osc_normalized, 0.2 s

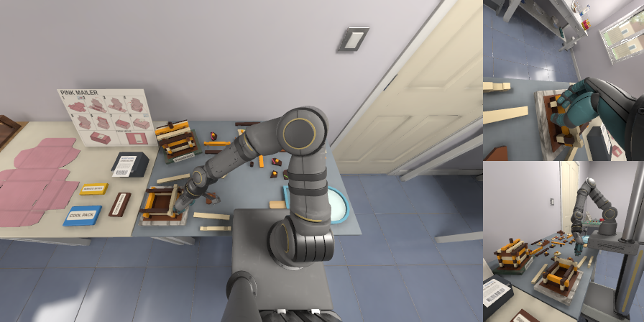R 193 373 112, 16 13 -98, -59 81 1, 22, tips 13 22 105, 18 57 105, 4 57 106. Base. Head 0 58. Camera 8 159 745, 53 0 -85, 0 -100 0

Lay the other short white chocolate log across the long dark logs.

[-0.053, -0.087, -0.022, -0.029, 0.030, 0.187, 0.44, 0.000, 0.000, 0.000, 0.000, 0.000, 0.000, 0.000, 0.000, 0.000, 0.000, 0.000, 0.000, 0.000, 0.000]
